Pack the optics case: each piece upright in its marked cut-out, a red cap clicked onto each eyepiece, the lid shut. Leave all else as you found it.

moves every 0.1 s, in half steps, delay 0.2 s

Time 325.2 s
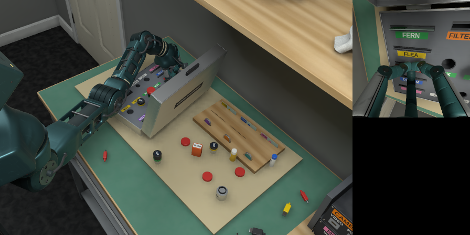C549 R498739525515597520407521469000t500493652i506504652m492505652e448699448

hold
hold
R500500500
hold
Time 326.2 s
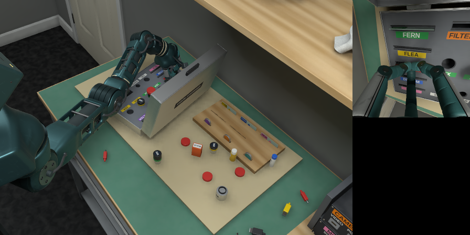C549 R498739525515597520407521469000t500493652i506504651m492505652e448698448

Rt500506496i493496495m510494495
R499502499t500501498i498499498m504498498
R497504497499500501500t500497500i502501501m499500500
R496506496t500497500i503502501
Rt500497500m499501499
Rt500498500i503502500m499501499
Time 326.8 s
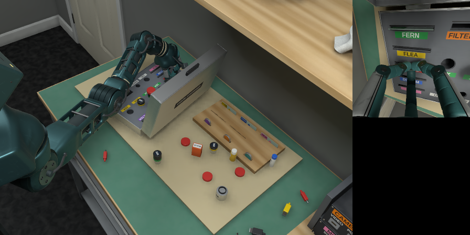C549 R498739525514597520407520469004t500490652i508505652m490506652e448699448

Rt500496500i504502500m496502500
Rt500490500i509505500m491505500
Rt500486501i512507501m488507501
Rm492505501
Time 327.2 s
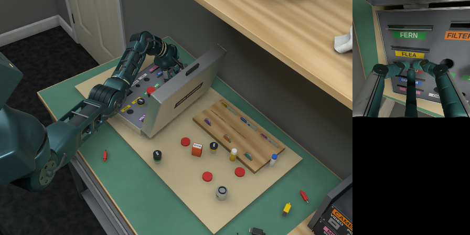C549 R497740525514597519407520469014t500485652i513507652m486508652e448699448

Ri507504501
Rt500499500i505503501
Ri505503501
hold
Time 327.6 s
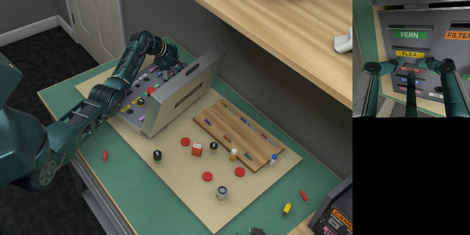C549 R497739525514597520407520469033t500474653i520512652m479512653e448699448

R501500499
R501484499
R506464497499502499500i504502502
R513440493496504493500i501500501
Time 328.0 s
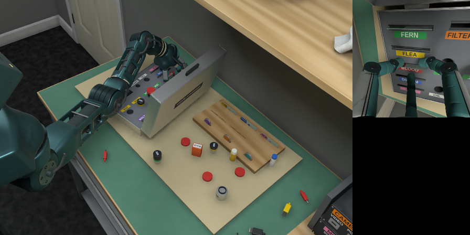C549 R497738524514597519407520469035t500474653i523513652m479512653e448699448

R521426481494508489500i498499500
R529408473493512484500
R539394466491514483500
R544386461490514482500
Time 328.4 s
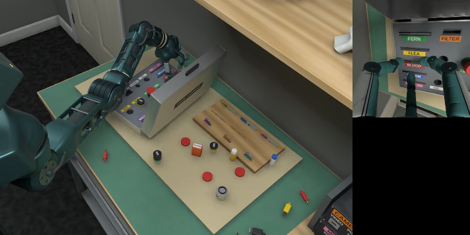C549 R502724521522596515407525473035t500474653i523513653m478512653e448692450

R548384457491516480500
R549388453491516480500
R553392449491516480500
R560402442493516482500
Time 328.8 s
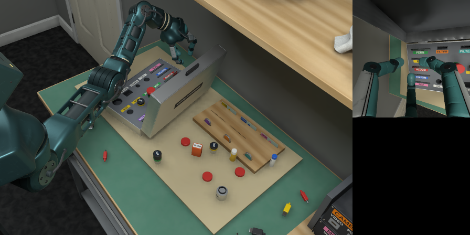C549 R512701512536593506409536481035t500474653i523513653m478512653e450680450

R570412434496518482500
R581440426497520486500
R590470417499520490500
R597504413499518499500
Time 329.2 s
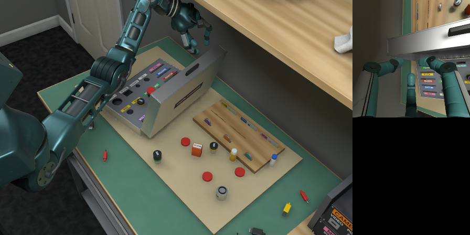C549 R526683499547588498412546491035t500474653i523513653m478512653e456671448

R597526413500516506500
R593542414500514511500
R588550413500512514500
R583556413500510514500
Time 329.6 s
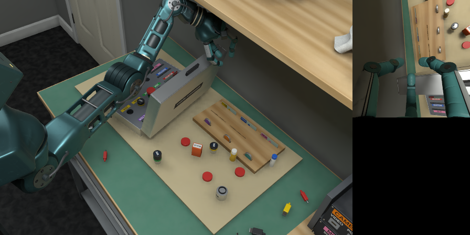C549 R545686481544590492410544502035t500474653i523513653m478512653e468673440

R579560412503508514500
R576566412504508513500
R571568410506506511500
R566572410507504510500
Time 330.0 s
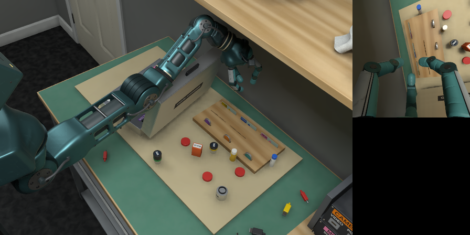C549 R561699463534594491406535508035t500474653i523513653m478512653e480676429

R563572408509504508500
R560574408510502507500
R557576408510502507500
R552574413510502504500
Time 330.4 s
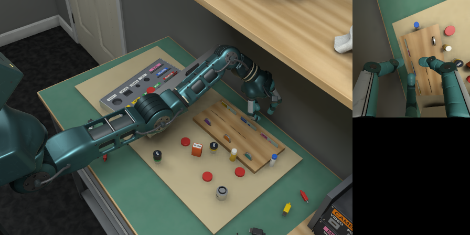C549 R574714444527596495405528512035t500474653i523513653m478512653e488684417

R543568422511502503500
R531560443509500503500
R520548463504500501500
R508530483503500500500
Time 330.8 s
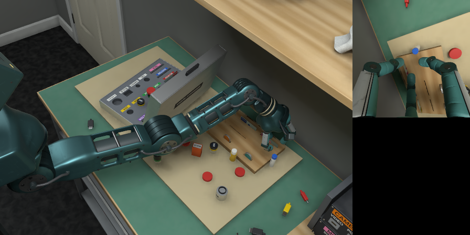C549 R583728429524597502404523515035t500474653i523513653m478512653e493691405

R503514494
hold
hold
R499504501
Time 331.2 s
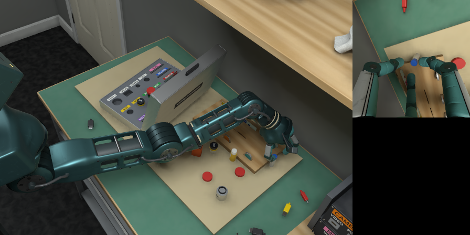C549 R585732426524597503404523515035t500474653i523513653m478512653e494693403

R499510501499500499500
R499516501
R499520501
R499522501
R500524500
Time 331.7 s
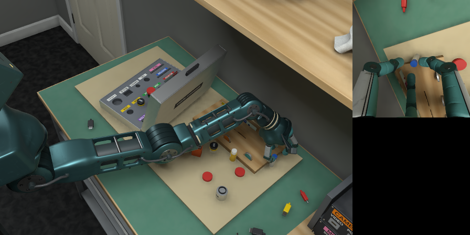C549 R584734427524597503404524515035t500474653i523513653m478512653e493695403

R500522500
R499522499
R500516500
R500510500
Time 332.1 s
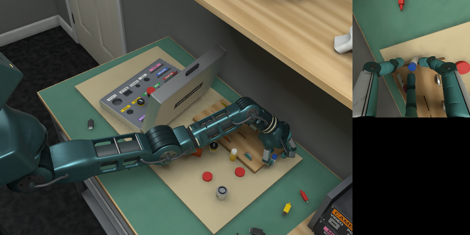C549 R584739427524597503404524515035t500474653i523513653m478512653e493697403

hold
R500502500
hold
hold
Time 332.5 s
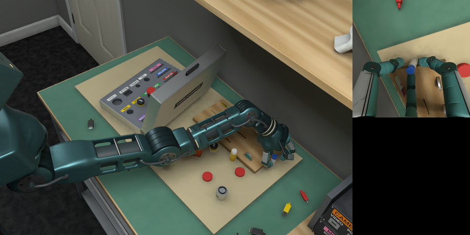C549 R584741427524597503404524515035t500474653i523513653m478512653e493698403

Rt500503500i497498500m503498500
Rt500505500i495497500m505497500
Rt500505500i495497500
Rt500505500i495497500m505497500
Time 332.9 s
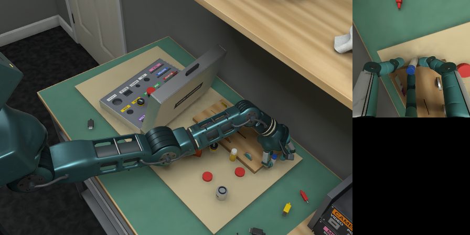C549 R584741427524597503404524515031t500476652i521512653m480512653e493697403

Rt500505500i495497500m505497500
Rt500505500i495497500m505497500
Rt500505500i494497500m505497500
Rt500505500i494497499m505497499
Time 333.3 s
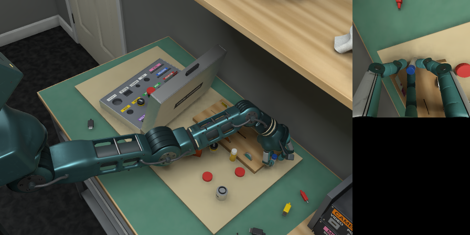C549 R584741427524597503404524515018t500483653i515509653m486508653e493697403

Rt500502499i496498498m504498498
Rt500505497i492495495m508495495
Rt500508495i488493492m512493492
hold
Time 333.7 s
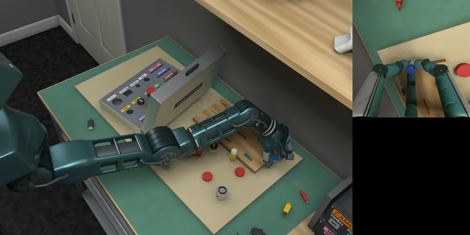C549 R584741427524597503404524515014t500485653i513508654m488507653e493697403

R499496499t500508496
R496482501m511494494
R493466504503498500500
R483450514504494499500
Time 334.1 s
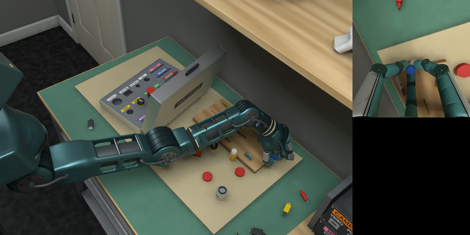C549 R584741427524597503404524515012t500486652i513507652m488507652e493698403

R469444523508492497500
R448430536514486494500
R432414543518482493500
R423404547520480491500
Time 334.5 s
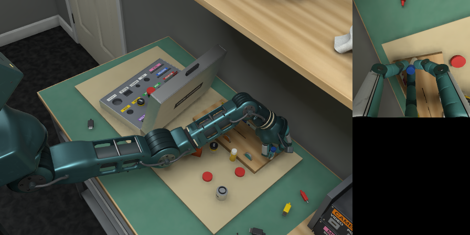C549 R580730430526596508404525512012t500486652i513507652m488507652e490704404

R418402549520478491500
R414406550520478491500
R413408549520476489500
R411410550520476489500
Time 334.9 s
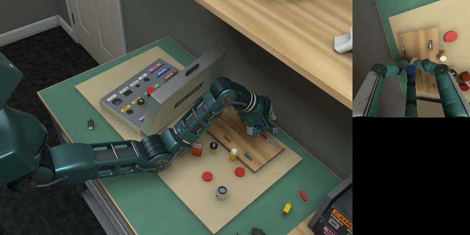C549 R564711440530592525405531502012t500486652i513507652m488507652e487710406

R410410552520476489500
R408410553518474490500
R407414554518474490500
R403420556518472490500
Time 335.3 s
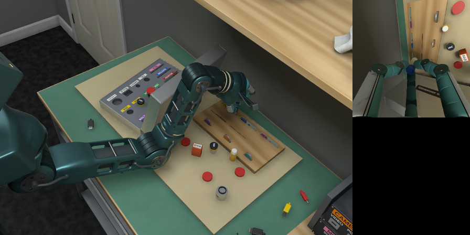C549 R546693451533585542409540491012t500486652i513507652m488507652e484709411

R400428559517472489500
R396444563513472487500
R393464569508472489500
R395498576500474492500
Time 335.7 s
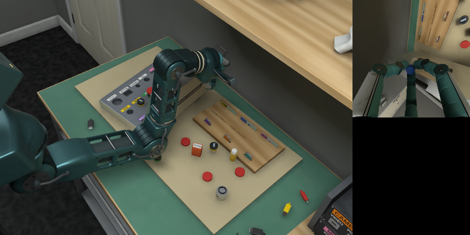C549 R526677463530576558415549480012t500486652i513507652m488507652e481706419

R397530579491476494500
R406556578484480496500
R413570577479482499500
R420582573476484502500
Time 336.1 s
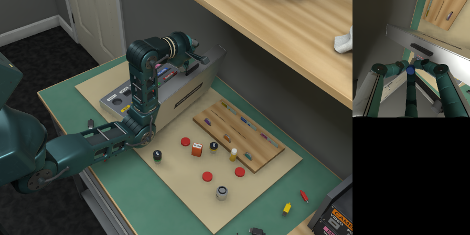C549 R504678478524575561423553464012t500486652i513507652m488507652e468710431

R424588571473486502500
R427592571472486500500
R428592570472486500500
R430596568472486500500
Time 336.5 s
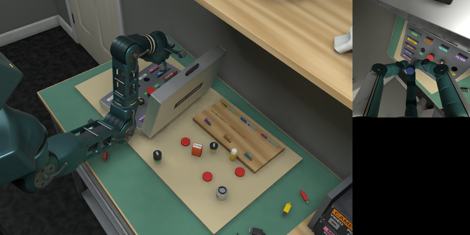C549 R487695493518585549428545447012t500486652i513507652m488507652e452717438

R433596566473486502500
R437592561473484502500
R445584553476486502500
R461570537483490503500
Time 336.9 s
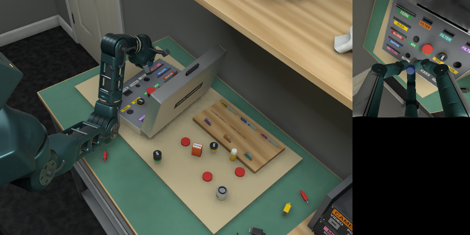C549 R473715506513594532434532432012t500486652i513507652m488507652e440721441

R475554523490494501500
R489530511
R497510503500498500500
hold
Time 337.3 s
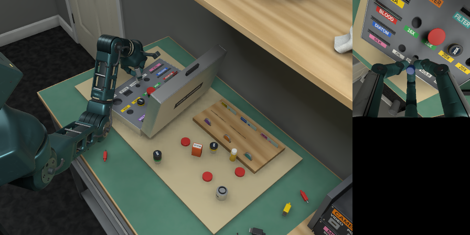C549 R465729513510597522439523425012t500486652i513507652m488507652e435723441

hold
hold
hold
R501504499
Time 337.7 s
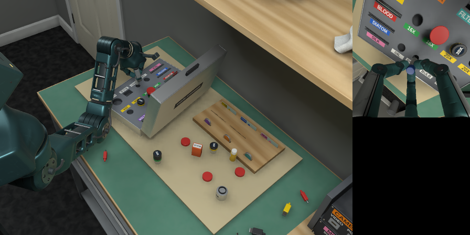C549 R465729513510597522439524424012t500486652i513507652m488507652e436723441

R501510499499500499500
R501512499
R500512500
R500514500
R500516500
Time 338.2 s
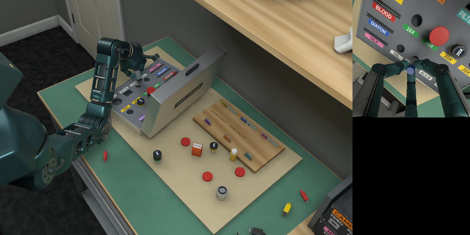C549 R465731513511597522439523424012t500486652i513507652m488507652e435724440

R500518500
R500516500
R500518500
R500516500
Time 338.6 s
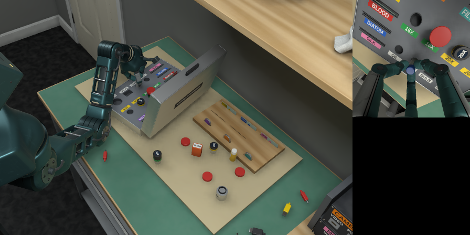C549 R465734513510597522439523424012t500486652i513507652m488507652e435726439

R501510499
hold
R500500500
hold
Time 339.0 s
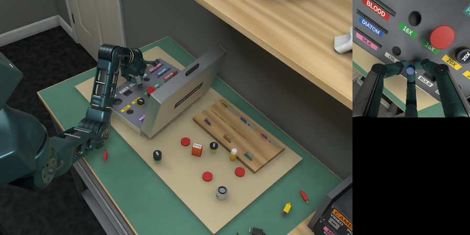C549 R466737513510597522439523424012t500486652i513507652m488507652e435727438

Rt500506497i491495495m508495496
Rt500502499i497498499m503498499
Rt500499500i501500500m499500500
Rt500499500
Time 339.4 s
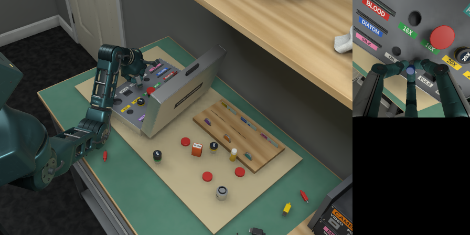C549 R466737513510597522439523424012t500485652i513507653m488507652e435727438

Rt500498500i501501500m499501500
Rt500498500i502501500m498501500
Rt500497500i503502500m497502500
Rm496502500
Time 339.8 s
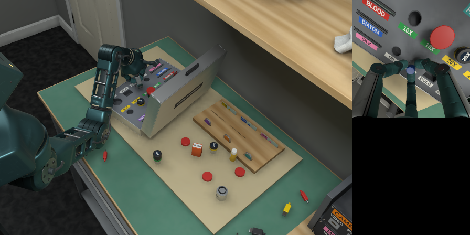C549 R466737513510597522439523424017t500483652i515509653m486508653e435727438

hold
Rt500499500
hold
hold
R500496500
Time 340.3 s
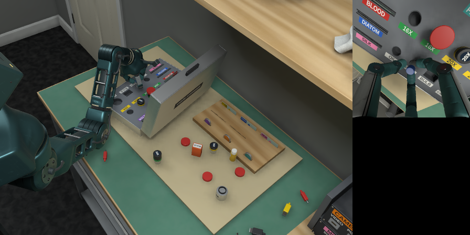C549 R466737513510597522439523424024t500480652i517510653m482510653e435727438

R500490500
R500482500
R501478499
R501476499
R500476500
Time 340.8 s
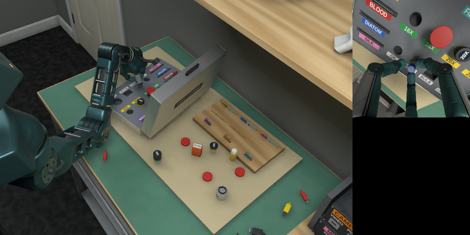C549 R466734513510597522439523424024t500480652i517510653m482510653e435725439

R500478500
R500486500
hold
hold
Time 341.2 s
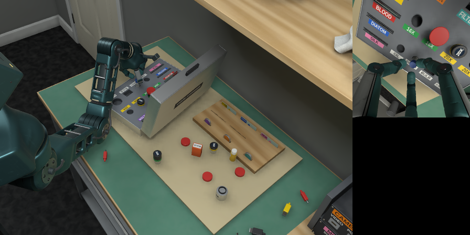C549 R466730513511597522439523424024t500480652i517510653m482510653e435723441

hold
R510492501506512506500t500504500i495497499m505497499
R523482503511526511500
R537470505519540518500t500504501m504497500
R547464507523548522500t500502500i497498499m503498499
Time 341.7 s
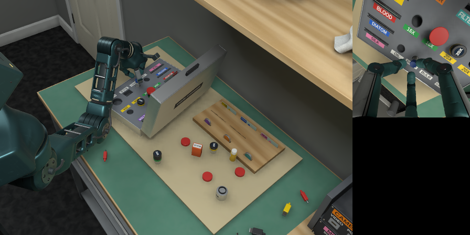C549 R467729513509597523435524428019t500482652i515509653m484509652e437722441

R552458507526554525500t500506498i493496497m507496497
R557454508527558529500t500501499i500500501m501500500
R557454508529560531500i502501501
R559454508530560529500t500498501
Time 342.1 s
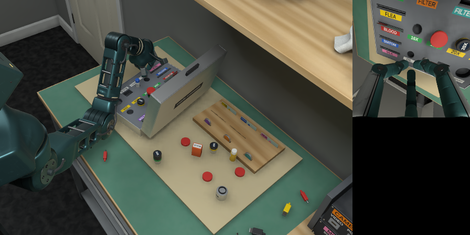C549 R476721515504593537411520459006t500487652i509505651m490506651e443716443

R559454508530560529500
R559454508530560529500
R558454507531558531500
R557454508531558531500
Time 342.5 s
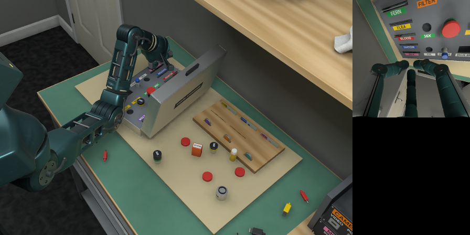C549 R488712517504584554400503502011t500485652i512507652m488507652e449708444

R557454508533558532500
R558454507533558532500
R557456505534558531500
R557456505534558531500
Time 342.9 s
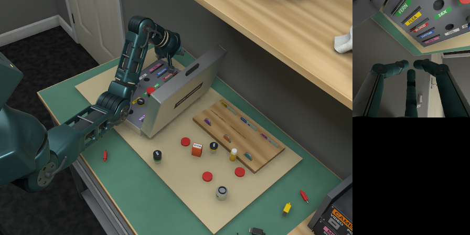C549 R500702519512572569411476540012t500485652i512507652m488507652e456700444

R555458504534556531500
R557458502534556531500
R557462502536556532500
R557462502537556531500
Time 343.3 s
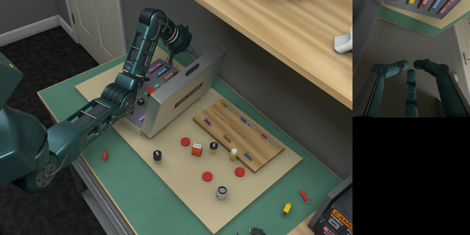C549 R512693520527558577441447561012t500485652i512507652m488507652e460691444

R555464498537556531500
R555464495538554532500
R557468491538554532500
R558470490541554532500
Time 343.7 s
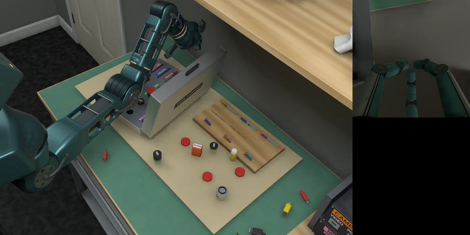C549 R524685521546547576480422560012t500485652i512507652m488507652e464681442

R555474487541552532500
R556478483541550532500
R558482478541550532500
R556486474543550534500
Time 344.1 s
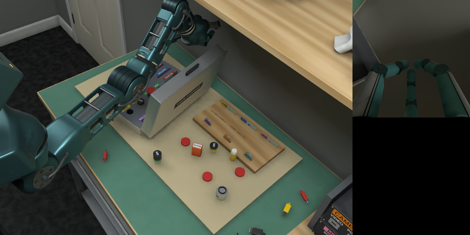C549 R536679518563539567519408535012t500485652i512507652m488507652e469672439

R555492470543552534500
R556500466540552534500
R556510460540550534500
R555514456540550534500
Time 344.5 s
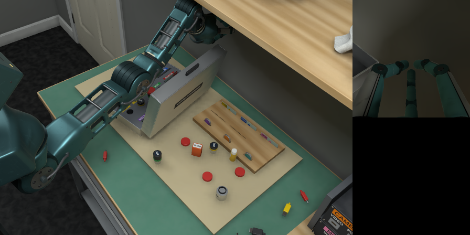C549 R548677512576537553546411496012t500485652i512507652m488507652e473665435

R552526456540552534500
R549530453540552534500
R546540450538552532500
R545546449537552534500
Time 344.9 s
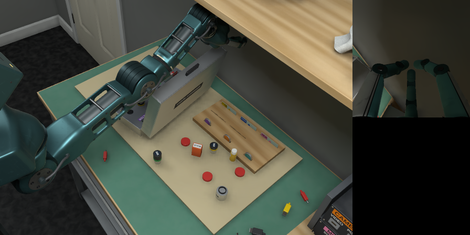C549 R560681503583544535556431454012t500485652i512507652m488507652e477665431

R543552447537552534500
R539556443538552535500
R535562442537552534500
R533562440538554532500
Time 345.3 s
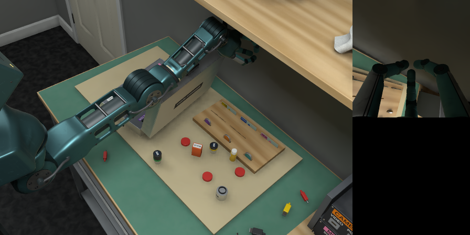C549 R568691492580557517545461420012t500485652i512507652m488507652e482670426

R529566442538554532500
R528568440538552532500
R526570439538552532500
R522570438538554532500
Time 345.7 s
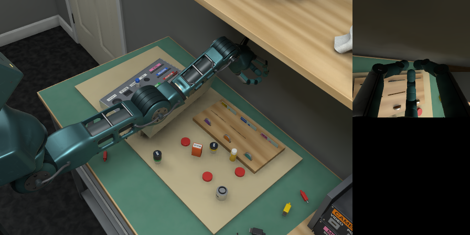C549 R575704479569572507516494401012t500485652i512507652m488507652e486681421

R521570439538554532500
R518570442538554532500
R515568445537554531500
R514566446537554531500
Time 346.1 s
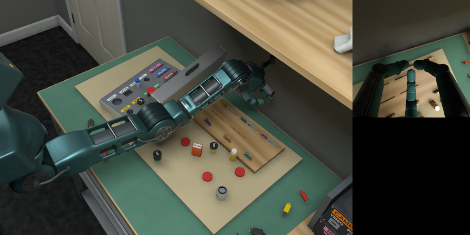C549 R579719467553585505477520405012t500485652i512507652m488507652e489690414

R511560452534552528500
R508554460531546525500
R505546475523534517500
R503538486514520511500
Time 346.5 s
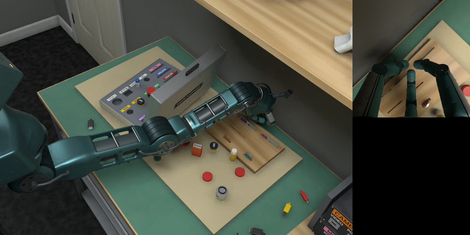C549 R581733456537592511439533428012t500485652i512507652m488507652e491696408

R500522494507510504500
R500508497
R500500500500500500500
hold
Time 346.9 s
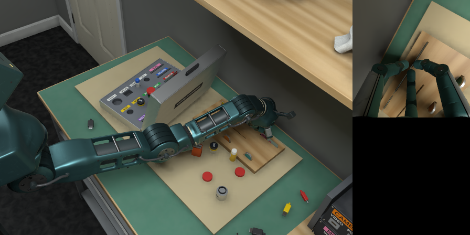C549 R582739453532593515428535440012t500485652i512507652m488507652e491699406

hold
R500504500
R499510501
R497516500
